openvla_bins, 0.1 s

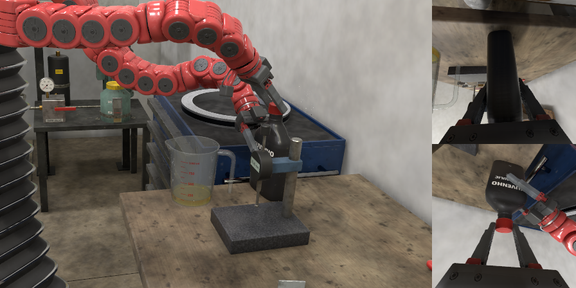R 145 -94 1192, 51 56 65, -59 -33 74, 38. L 138 34 1250, 33 83 -45, 88 -11 46, 55. Camera 573, 7 -93 -36

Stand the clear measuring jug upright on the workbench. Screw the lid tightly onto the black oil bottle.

128 128 129 128 128 128 92 128 128 128 128 128 128 145
